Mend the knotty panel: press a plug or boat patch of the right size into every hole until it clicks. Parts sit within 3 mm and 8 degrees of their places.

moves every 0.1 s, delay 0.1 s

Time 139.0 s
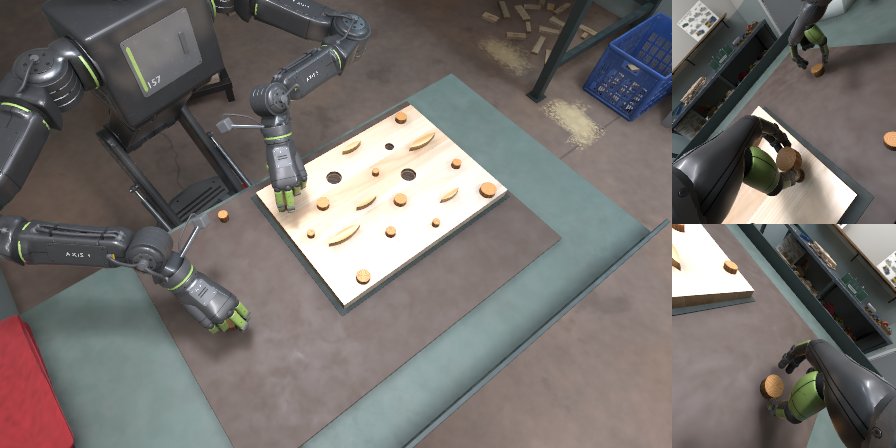C559 R445719329503600498584497446047t515516624i524578625m506578625r490540566l478539559e347660347 L475712396500600497472503596031t515476624i523430625m506430625r490458556l478458551e510671488

L549499519500494500500t501495499r500500501e507492533
L549499519500494500500t501492498i500504499l501501501e505494533
L549499519500494500500t501489498i499506499m500504499e503495530
L549500519500494499500t501487498i499507499m500505499e501496526
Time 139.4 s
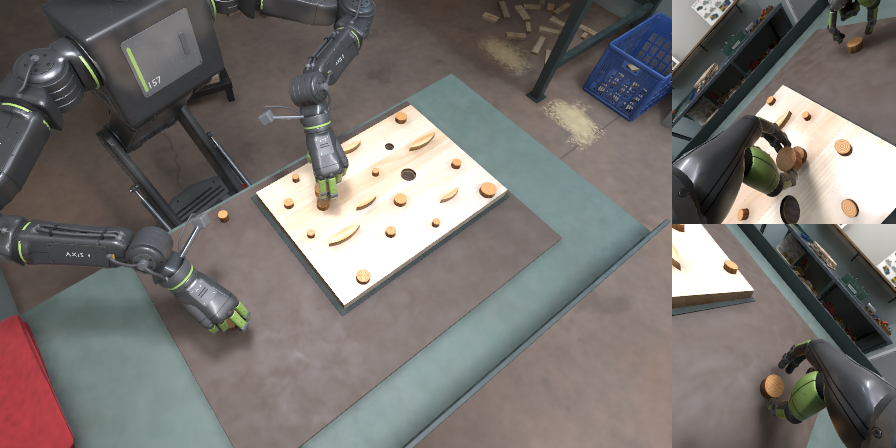C559 R445719329503600498584497446047t515516624i524578625m506578625r490540566l478539559e347661347 L500712405500600497462502592032t515476624i524430625m506429625r490457557l479459552e512668503

L548499519500494499500t501485497i499508499m500506499r500500499l500499499e500497523
L549499519500494500500t501486497i499508498m500506498e500495521
L549500519500494500500t500490498i499507499m500505499
L548499519500494499500t500493498i499505499m500503499r499499499
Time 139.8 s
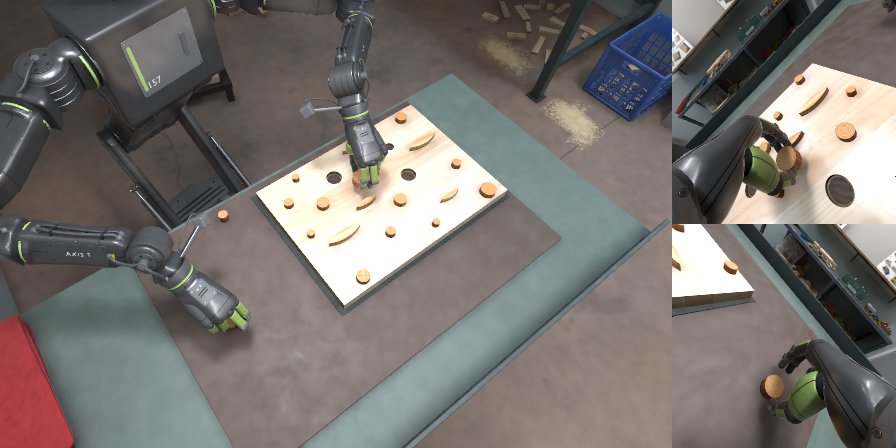C559 R445719329502600498584497446047t515516624i524578625m506578625r490540566l478539559e347661347 L520713411500600498455502589031t515475624i524430625m506430625r490458556l478458551e512666512

L546500518500494499500t500495499i499504499m500502499r499500500
L540500515499494500500t500496499i499503499m500501499r500500501l501501501
L532500513499494500500m500501500r500501503l501501502
L522503509500494499500t501492499i499504500m500503500
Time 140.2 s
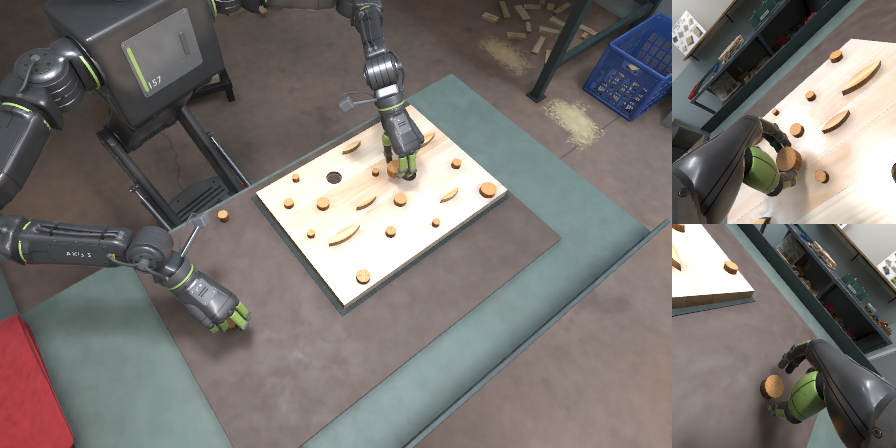C559 R445719329502600498584497446047t515516624i524578625m506578625r490540566l478539559e347661347 L539713418501600497447503585032t515477624i523430625m506429625r490457557l478459552e512666516

L514507506500494499500t501488498i499506499m500505499r500500501
L507509503500495500500i499507498r500499498l500500499
L502509502500497500500t501491498i500506499m500504499l500499498
L500505501t501494499i500504499m500503499
